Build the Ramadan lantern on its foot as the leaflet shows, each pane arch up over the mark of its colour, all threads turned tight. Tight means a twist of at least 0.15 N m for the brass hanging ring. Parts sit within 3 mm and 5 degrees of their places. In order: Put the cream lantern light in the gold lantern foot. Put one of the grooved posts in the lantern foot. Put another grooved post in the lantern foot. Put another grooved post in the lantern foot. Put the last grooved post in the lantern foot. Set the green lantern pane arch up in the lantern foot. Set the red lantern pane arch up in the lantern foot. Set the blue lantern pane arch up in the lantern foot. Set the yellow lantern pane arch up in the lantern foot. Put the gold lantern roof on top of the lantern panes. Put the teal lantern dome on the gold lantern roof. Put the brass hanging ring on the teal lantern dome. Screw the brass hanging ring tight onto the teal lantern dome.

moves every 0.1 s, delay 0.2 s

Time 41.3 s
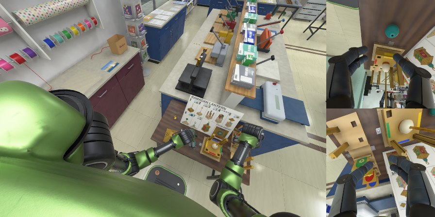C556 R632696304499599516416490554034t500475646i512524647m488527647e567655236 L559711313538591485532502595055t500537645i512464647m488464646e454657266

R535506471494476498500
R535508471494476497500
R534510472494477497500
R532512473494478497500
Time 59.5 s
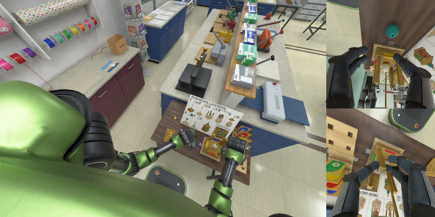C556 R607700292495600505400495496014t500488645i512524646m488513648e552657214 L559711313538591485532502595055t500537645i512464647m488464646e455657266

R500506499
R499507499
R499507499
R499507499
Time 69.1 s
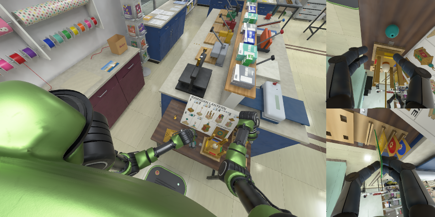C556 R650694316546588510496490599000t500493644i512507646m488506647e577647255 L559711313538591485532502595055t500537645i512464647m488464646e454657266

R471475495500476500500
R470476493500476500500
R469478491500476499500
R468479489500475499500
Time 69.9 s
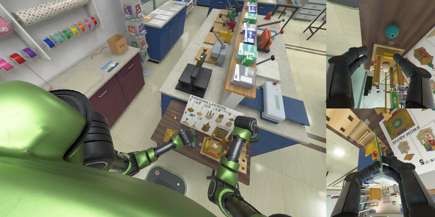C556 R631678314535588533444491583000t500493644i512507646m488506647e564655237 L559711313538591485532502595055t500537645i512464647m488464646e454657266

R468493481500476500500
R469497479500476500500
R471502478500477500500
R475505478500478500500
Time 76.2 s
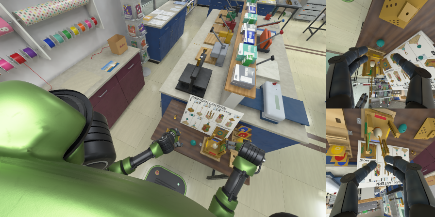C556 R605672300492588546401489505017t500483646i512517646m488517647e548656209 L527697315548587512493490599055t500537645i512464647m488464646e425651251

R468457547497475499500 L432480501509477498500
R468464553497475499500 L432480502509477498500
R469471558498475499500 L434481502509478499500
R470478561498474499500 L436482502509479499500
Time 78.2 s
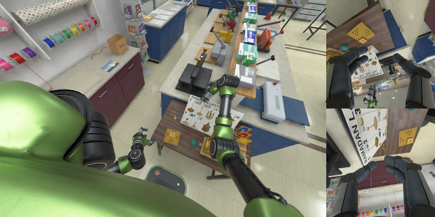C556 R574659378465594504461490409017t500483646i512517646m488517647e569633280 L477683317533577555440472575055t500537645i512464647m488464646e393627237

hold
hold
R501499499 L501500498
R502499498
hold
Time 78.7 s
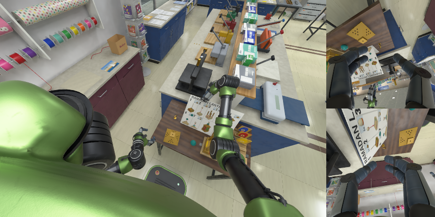C556 R575659378465593505460490409017t500483646i512517646m488517647e569633280 L477683317533577555440472575055t500537645i512464647m488464646e393627237

L501500498
hold
hold
hold
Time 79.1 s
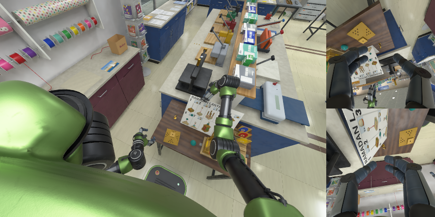C556 R575659378465593505460490409017t500483646i512517646m488517647e569633280 L477683317533577555440472575055t500537645i512464647m488464646e392627238

B500499500
B500495500
B500487500
B500476500
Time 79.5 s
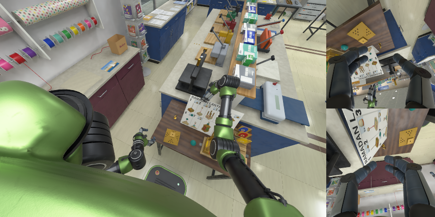C556 R575659378465594505460490409017t500483646i512517646m488517647e570633279 L477683317533577555440472575055t500537645i512464647m488464646e393627238

L504498497 B501466500
B501457501
B501450501
B501442501
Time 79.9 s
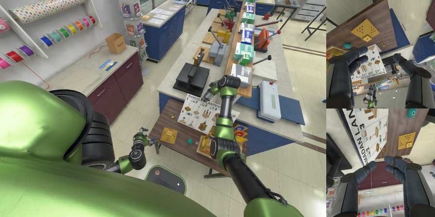C556 R576659378465594505460490409017t500483646i512517646m488517647e570633280 L478683316533577555440472575055t500537645i512464647m488464646e392627239

B502437500
R499499499 B502432500
B501429501
B501427501
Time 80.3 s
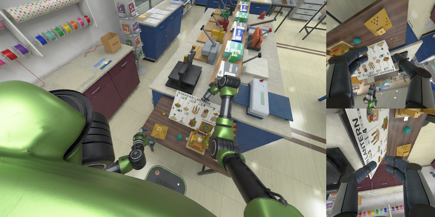C556 R575659378465593505460490409017t500483646i512517646m488517647e567633281 L477683317533577555440472575055t500537645i512464647m488464646e390627240

B502427501
B502428500
B501431501
B501435501
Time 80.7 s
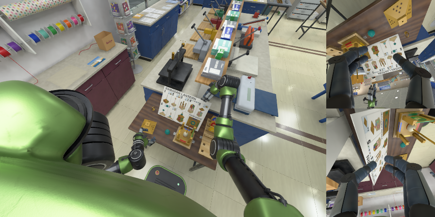C556 R575659378465593505460490409017t500483646i512517646m488517647e566633282 L477683317533577555440472575055t500537645i512464647m488464646e389627240

B501441501
B501447500
B501455500
B501463500
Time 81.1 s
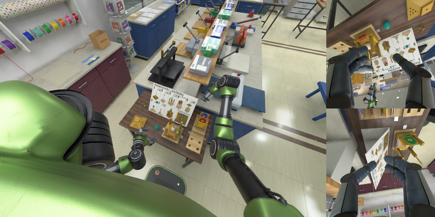C556 R575659379465593505460490409017t500483646i512517646m488517647e566633281 L477683317533577555440472575055t500537645i512464647m488464646e389627240

B501473500
B500483500
B500493500
hold
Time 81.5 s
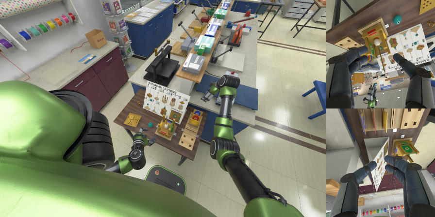C556 R574659379464593505460490409017t500483646i512517646m488517647e567633281 L476683317532577555440472575055t500537645i512464647m488464646e390627239

hold
hold
hold
hold
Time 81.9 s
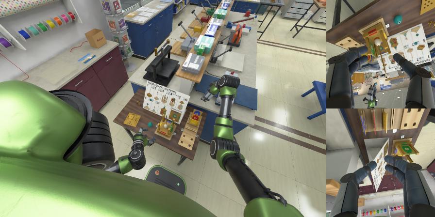C556 R575659378465594505460490409017t500483646i512517646m488517647e570633279 L477683317533577555440472575055t500537645i512464647m488464646e393627238

hold
hold
hold
hold
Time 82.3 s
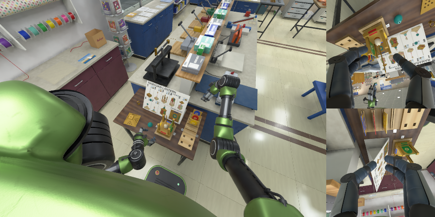C556 R575659378465593505460490409017t500483646i512517646m488517647e569633280 L477683317533577555440472575055t500537645i512464647m488464646e392627238

R500501499 L500501499
R501506499e500506500 L501506499e501507499
R501513498e500513500 L501513498e501514499
R501521498e500521500 L501521498e501522500
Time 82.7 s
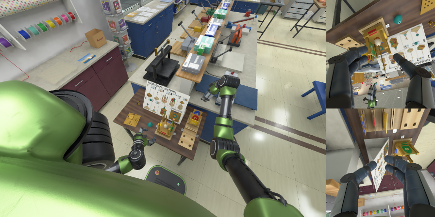C556 R575659378465593505460490409017t500483646i512517646m488517647e569633280 L477683317533577555440472575055t500537645i512464647m488464646e393627238

R500528498e500526499 L500529498e501526500
R500530499e500528499 L500531499e501528500
R500531499e500528499 L500531499e501529499
R500529499e500528500 L500529499e501529499
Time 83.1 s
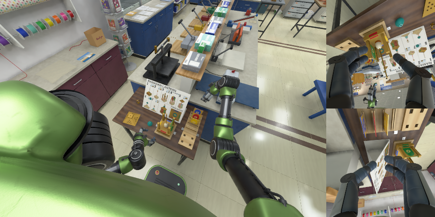C556 R575660378465593505460490409017t500483646i512517646m488517647e569632280 L477684317533577555440472575055t500537645i512464647m488464646e392626238

R500528498e500528500 L500528498e501529499
R500527498e500528501 L500527498e500529499
R500527498e500528501 L500528498e501529500
R501527499e500528501 L500527499e501529500
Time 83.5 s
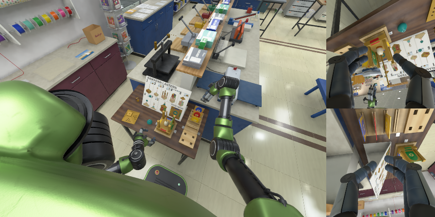C556 R575661378465593505460490409017t500483646i512517646m488517647e569633279 L477685317533577555440472575055t500537645i512464647m488464646e393626238

R501528499e500528501 L501528499e501529500
R501527499e500527501 L501527499e501529499
R500527499e500527500 L501527499e501528499
R500524499e500526501 L500525498e500527499
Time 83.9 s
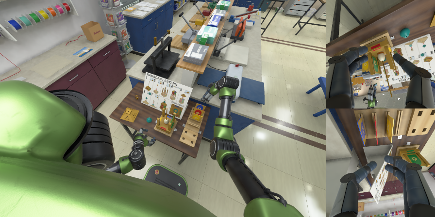C556 R575661378465593505460490409017t500483646i512517646m488517647e569634279 L477684317533577555440472575055t500537645i512464647m488464646e393628238

R500519499e500525502 L500520498e499526499
R500511498 Le499518499
hold
hold
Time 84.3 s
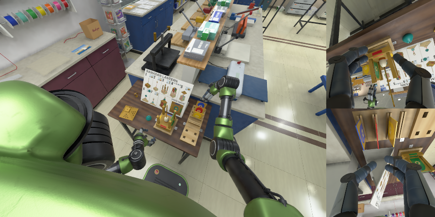C556 R575660378465593505460490409017t500483646i512517646m488517647e569632280 L477684317533577555440472575055t500537645i512464647m488464646e392626238

hold
R504510496
R507521494
R511535491
R513543489
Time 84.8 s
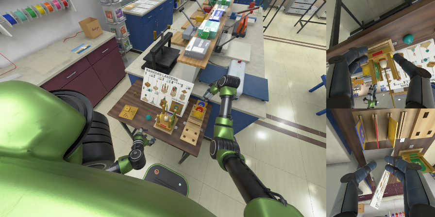C556 R575659378465593505460490409017t500483646i512517646m488517647e569633280 L477683317533577555440472575055t500537645i512464647m488464646e392627238

R512541490
R508534492
R504520496
L500500499
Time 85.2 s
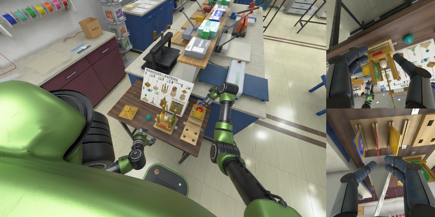C556 R579671375465593505460490409017t500483646i512517646m488517647e570637275 L477683317533577555440472575055t500537645i512464647m488464646e392627239

hold
hold
hold
R497504500
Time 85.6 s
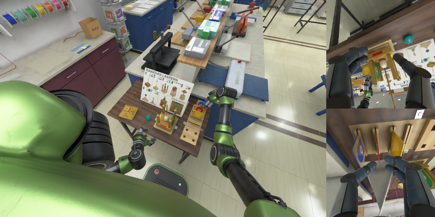C556 R580677375465593505460490409017t500483646i512517646m488517647e570638274 L477683317533577555440472575055t500537645i512464647m488464646e392627238

R495510502
R494518502
R496523501
R499522500
R500519499
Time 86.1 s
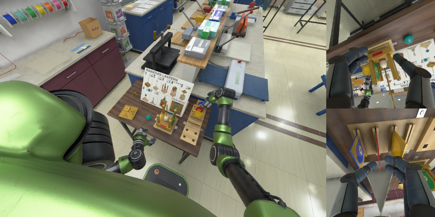C556 R578680376465593505460490409017t500483646i512517646m488517647e569638274 L477683317533577555440472575055t500537645i512464647m488464646e392627238

hold
hold
R500501499
hold
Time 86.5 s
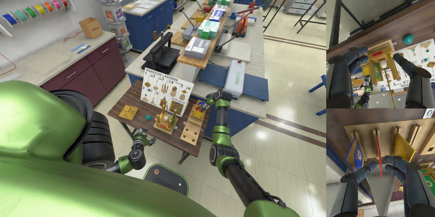C556 R578686376465593505460490409017t500483646i512517646m488517647e569638273 L477683317533577555440472575055t500537645i512464647m488464646e392627238

R500500499
hold
Rt500506500i500496501m500494500
hold
Rt500506500i500495500m500494500
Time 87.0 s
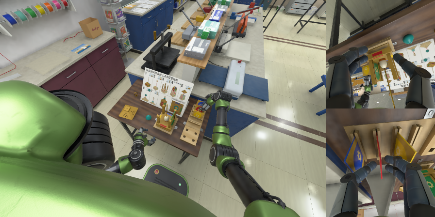C556 R578686376465593505460490409017t500483646i512516646m488516647e569638273 L477683317533577555440472575055t500537645i512464647m488464646e392627238

Rt500506500i500494500m500494500
Rt500506500i500494500m500494500
Rt500505500i500494500m500494500
R500495499t500502499i500498499m500498499
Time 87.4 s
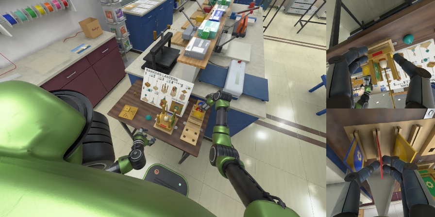C556 R578686376465593505460490409002t500491646i512511647m488509647e569638273 L477683317533577555440472575055t500537645i512464647m488464646e392627238

R500487499t500511494i500492496m500491495
R500475499t500521488i500485492m500483491
R500464499t500527483i500479489m500478488
R500454497t500525484
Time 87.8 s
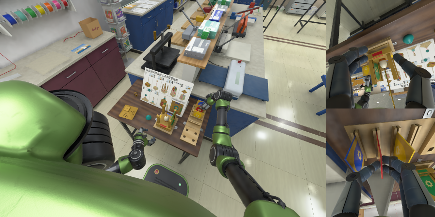C556 R578684376465593505460490409000t500493645i512508647m488508647e569638273 L477683317533577555440472575055t500537645i512464647m488464646e392627238

R499446496
R496442490t500524485
R492442481
R486454468
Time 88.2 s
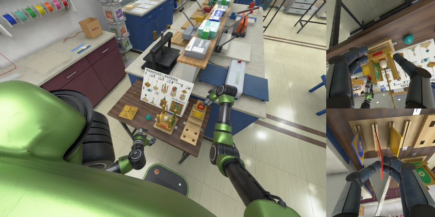C556 R578670375465593505460490409000t500494644i512508646m488507647e569638275 L477683317533577555440472575055t500537645i512464647m488464646e392627238

R480471455
R476492447
R474510443
R475522445
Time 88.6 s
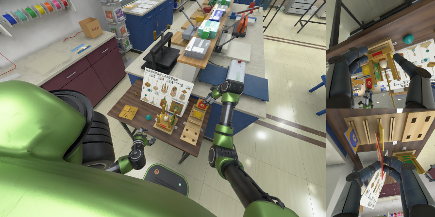C556 R573656365465594506460491409000t500494644i512508646m488507647e568639272 L477683317533577555440472575055t500537645i512464647m488464646e392627238

R477528450
R481525458
R486519468
R490511479
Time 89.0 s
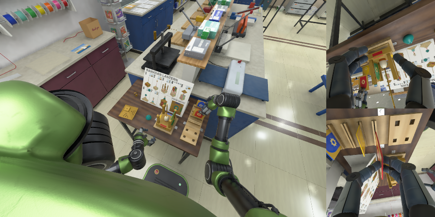C556 R565662349465594506460491409000t500494644i512508646m488507647e563649257 L477683317533577555440472575055t500537645i512464647m488464646e392627238

R495506488
hold
hold
hold
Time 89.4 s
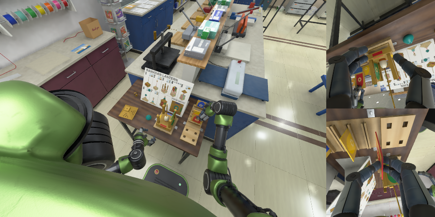C556 R562666342465594505460490409000t500494644i512508646m488507647e561652248 L477683317533577555440472575055t500537645i512464647m488464646e393627238

hold
B499497500
B497490499
B495484499
Rt500523486m500478488 B495486500
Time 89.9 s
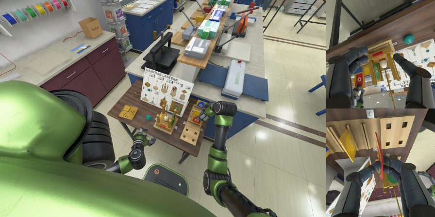C556 R562667342465594505460490409000t500494644i512508646m488507647e561652248 L477683317533577555440472575055t500537645i512464647m488464646e393627238

hold
hold
hold
hold
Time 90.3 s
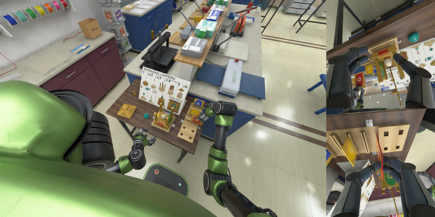C556 R561667343464593505460490409000t500494644i512508646m488507647e559653249 L476682318532577555440471575055t500537645i512464647m488464646e391628240

hold
hold
hold
hold
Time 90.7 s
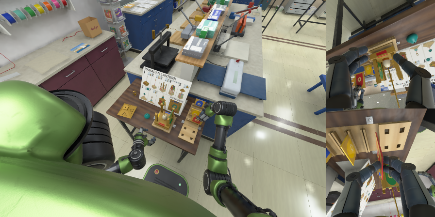C556 R562667342465593505460490409000t500494644i512508646m488507647e561652247 L477683317533577555440472575055t500537645i512464647m488464646e393627238

hold
hold
R498490499
R494480499
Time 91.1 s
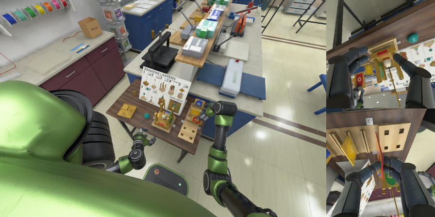C556 R562667342465593505460490409000t500494644i512508646m488507647e560653248 L477683317533577555440472575055t500537645i512464647m488464646e392627238

R484466499
R473458500
R460455500
R450457500
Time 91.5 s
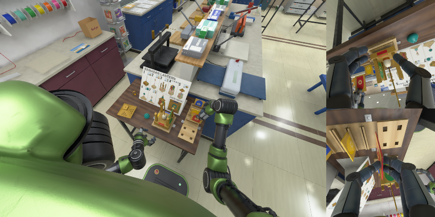C556 R559660342465593505460490409000t500494644i512508646m488507647e560652250 L477683317533577555440472575055t500537645i512464647m488464646e392627238

R442462500
R438466500
R436472501
R434476501
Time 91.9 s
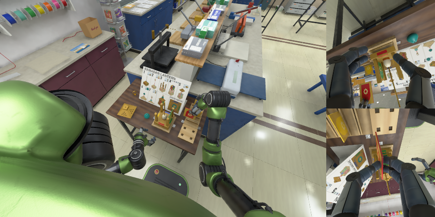C556 R543647343465594505460490409000t500494644i512508646m488507647e556649257 L477683317533577555440472575055t500537645i512464647m488464646e393627238

R433482501
R432487500
R435495500
R441502500
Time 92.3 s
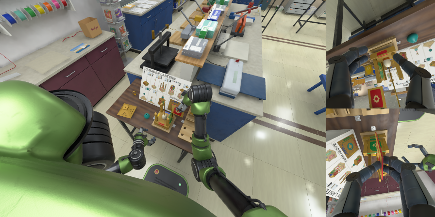C556 R522640343465594505460490409000t500494644i512508646m488507647e548646263 L477683317533577555440472575055t500537645i512464647m488464646e393627238

R455508500t500522487i500479489
R469511499
R484509499
hold
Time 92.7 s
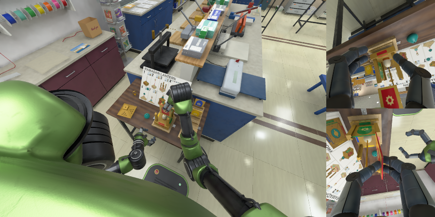C556 R504640344465594505460490409000t500494644i512508646m488507646e539644265 L477683317533577555440472575055t500537645i512464647m488464646e393627238

hold
R500500498
hold
hold
R499501500500499501500
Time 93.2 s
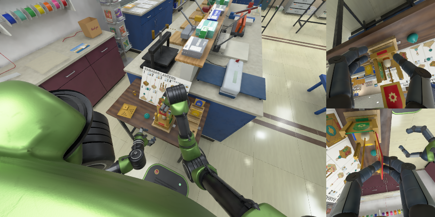C556 R501642344465593505460490409000t500494644i512508646m488507646e538644264 L477683317533577555440472575055t500537645i512464647m488464646e393627239

R498503501499498502500
R497505502498497502500
R497504502
R498503501499498501500
hold
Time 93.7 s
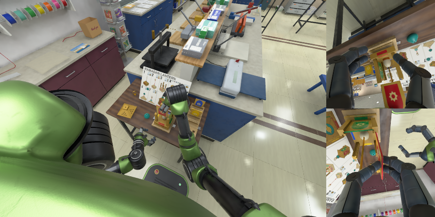C556 R500643344463593503462488408000t500494644i512508646m488507646e538644264 L477683317533577555440472575055t500537645i512464647m488464646e393627239

hold
hold
hold
R501501498
R501503498
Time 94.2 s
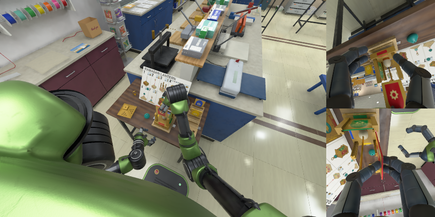C556 R500644345463593502464487408000t500494644i512508646m488507646e538644264 L477683317533577555440472575055t500537645i512464647m488464646e393627239

R501504498
R501505498
R501505499
R501505499
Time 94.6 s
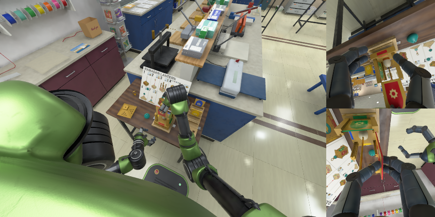C556 R500645345463593502464487408000t500494644i512508646m488507646e538644264 L477683317533577555440472575055t500537645i512464647m488464646e393627238

R501504499
R501504499t500522488i500478488m500477487
hold
hold
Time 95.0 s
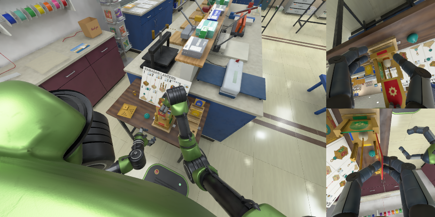C556 R500647345463593502464487408000t500494644i512508646m488507646e539645263 L477683317533577555440472575055t500537645i512464647m488464646e393627238

hold
hold
R500507498
R500516498
R500528498499500500500
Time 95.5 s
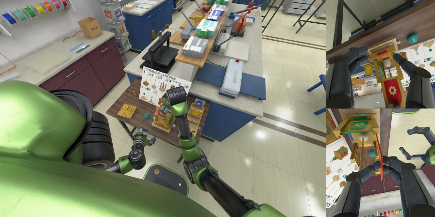C556 R500648345463593502464487408000t500494645i512508646m488507646e539645262 L477683317533577555440472575055t500537645i512464647m488464646e393627238

R500536498
R500542499
R500544498
R500538498
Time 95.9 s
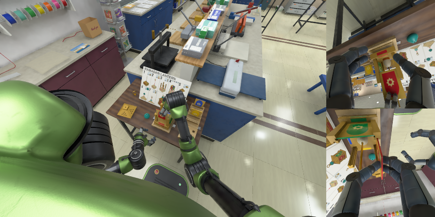C556 R500657345463593501464486408000t500494645i512508646m488507646e540647259 L477683317533577555440472575055t500537645i512464647m488464646e393627238

R500531498
R501522499
R501516499
R501509499
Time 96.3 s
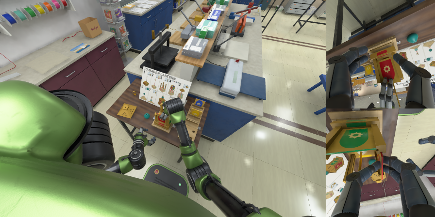C556 R499670345463593501464486408000t500494645i512508646m488507646e542650254 L477683317533577555440472575055t500537645i512464647m488464646e393627238

hold
hold
hold
Rt500512495i500489495m500488495
Rt500499500i500499500m500499500
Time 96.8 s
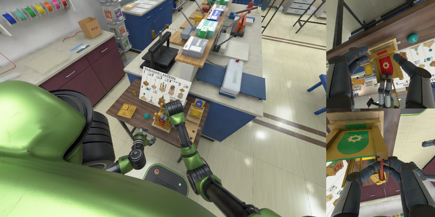C556 R500672345463593501464487408000t500494645i512508646m488507646e542650253 L477683317533577555440472575055t500537645i512464647m488464646e393627239

Rt500499500i500501500m500501500
Rt500498500i500503500m500503500
Rt500497499i500504499m500504499
Rt500492500i500508500m500508500
Rt500492500i500506500
hold
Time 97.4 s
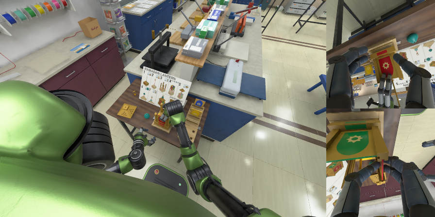C556 R500672345463593501464486408004t500490645i512511646m488511646e542650253 L477683317533577555440472575055t500537645i512464647m488464646e393627238

Rm500502500
hold
R500495499
R500486499
